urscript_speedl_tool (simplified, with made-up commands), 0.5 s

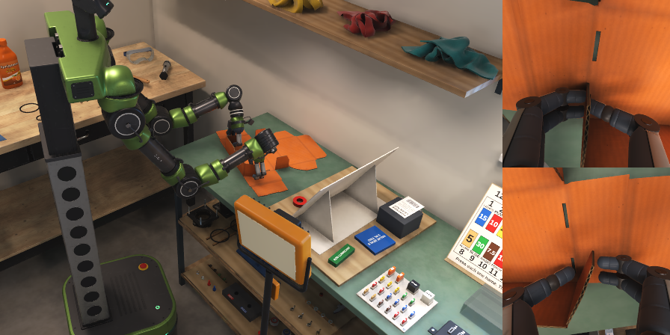R 74 1294 1730, -3 100 7, 39 7 -92, 29, tips 0 -23 129, 12 22 130, -12 23 131. L -18 1307 1952, -9 100 -3, 40 0 -92, 0, tips 0 7 127, 12 -7 129, -12 -7 129. Base. Camera 1315, 3 59 81, 100 -5 0

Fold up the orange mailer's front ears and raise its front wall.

right: speedl(in_tool([-0.007, -0.111, 0.009, 0.09, 0.00, 0.00]), a=5)
right: rq_move(196)
right: set_thumb([0.000, 0.000, 0.000])
right: set_index([0.000, 0.000, 0.000])
right: set_middle([0.000, 0.000, 0.000])
left: speedl(in_tool([0.000, 0.000, 0.000, 0.00, 0.00, 0.00]), a=5)
left: rq_move(255)
left: set_thumb([0.000, 0.000, 0.000])
left: set_index([0.000, 0.000, 0.000])
left: set_middle([0.000, 0.000, 0.000])
set_base([0.000, 0.000, 0.000])
